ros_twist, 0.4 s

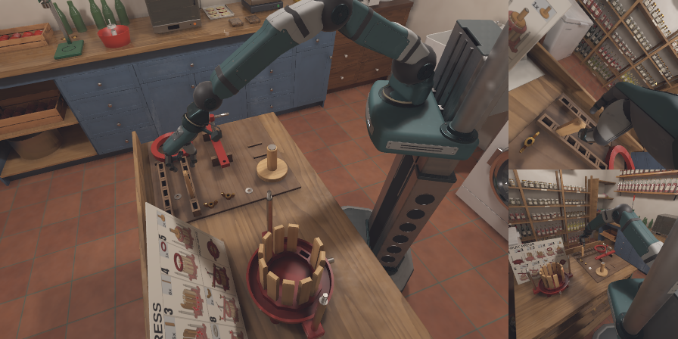R 693 337 180, 3 -5 -100, 85 52 0, 22, tips 15 21 125, 15 72 126, 6 43 74. Base. Camera 330 877 774, 18 -68 -71, -98 -21 -5

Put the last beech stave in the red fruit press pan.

twist: {linear: {x: 0.001, y: 0.000, z: -0.031}, angular: {x: 0.00, y: 0.00, z: -0.01}}
gripper: {position: 0.022}
thumb: {thumb_x: 0.000, thumb_y: 0.000, thumb_z: 0.000}
index: {index_x: 0.000, index_y: 0.000, index_z: 0.000}
middle: {middle_x: 0.000, middle_y: 0.000, middle_z: 0.000}
cmd_vel: {linear: {x: 0.000, y: 0.000}, angular: {z: 0.000}}
